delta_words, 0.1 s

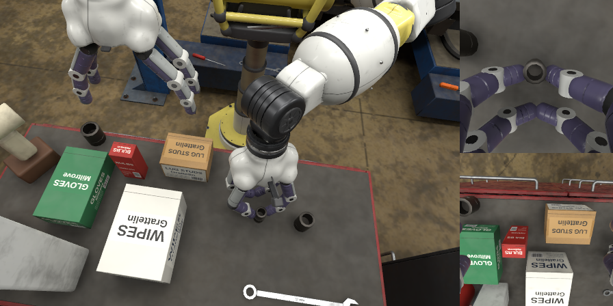R -180 473 408, 0 100 0, 100 0 -9, 202, tips 29 -117 235, 29 116 235, -29 116 235, -29 -116 235. L 104 702 230, 4 98 -19, -99 1 -17, 22, tips 29 22 234, 29 -26 234, -29 -9 229, -29 11 229. Camera 748, 4 88 47, 100 -4 0

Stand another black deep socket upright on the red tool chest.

R left 9 down 7 away 9 tipnear 1 close 15t500512500i500488500m500488500r500512500 L down 1 close 15t500495498i500508497m500504498r500496498
